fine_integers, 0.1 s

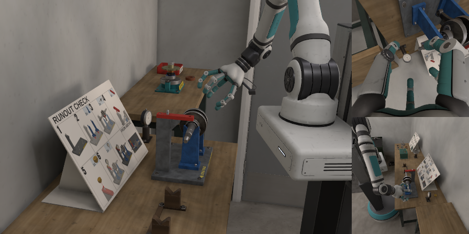R 239 -454 199, 70 12 -71, 70 11 71, 94, tips 0 -52 156, 54 -17 144, 33 46 145, -33 46 145, -54 -17 144. Base. Camera 515 1033 657, -9 -94 -34, -100 9 3
23865,-45443,19945,16383,19183,7974,9387,0,-5188,15649,5400,-1722,14442,3306,4560,14471,-3346,4565,14452,-5365,-1736,14443,0,0,0

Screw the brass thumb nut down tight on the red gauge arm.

23881,-45441,19916,16385,19184,7973,15810,0,-8873,14750,8332,-2717,14691,5196,7145,14712,-5141,7098,14707,-8351,-2733,14700,1,1,1
